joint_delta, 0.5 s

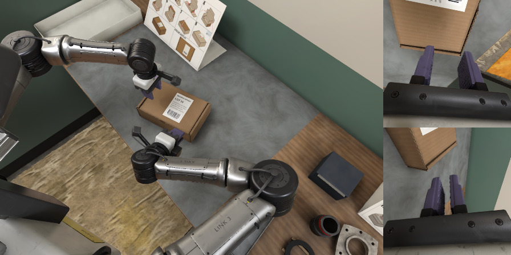R joints 84 30 -109 137 15 -102 21, 445 -92 166, 86 -2 -50, 50 -1 86, 12. L joints 89 24 -93 90 89 -87 -25, 554 74 176, 0 0 -100, -100 2 0, 40. Torso joints 362. Base. Camera 193 -299 878, 38 23 -90, 48 -88 -2

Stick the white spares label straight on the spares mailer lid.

done
